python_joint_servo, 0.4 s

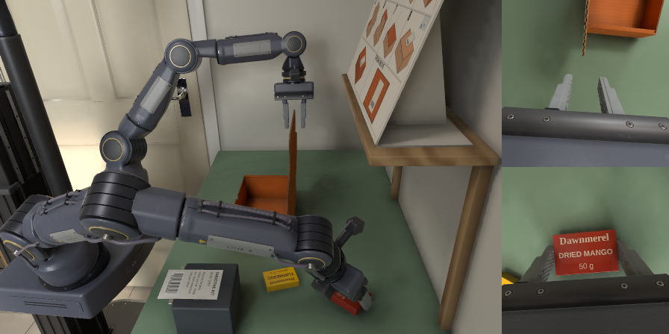R joints 12 58 17 51 -11 54 -55, 710 -194 18, 31 39 -87, 78 -62 0, 84. L joints -4 39 -14 48 2 93 -97, 586 268 201, 1 -22 -98, -100 0 -1, 36. Torso joints 403. Base. Camera 647 -762 603, -17 87 -46, 99 16 -7
right.servo_j([0.217, 1.021, 0.298, 0.885, -0.188, 0.951, -0.965])
right.gripper.move(0.084)
left.servo_j([-0.076, 0.672, -0.250, 0.834, 0.030, 1.619, -1.691])
left.gripper.move(0.036)
torso.move(0.403)
base.move(0.000, 0.000, 0.000)

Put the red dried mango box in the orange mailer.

right.servo_j([0.228, 0.907, 0.319, 0.928, -0.173, 1.026, -0.980])
right.gripper.move(0.081)
left.servo_j([-0.076, 0.671, -0.250, 0.836, 0.030, 1.618, -1.691])
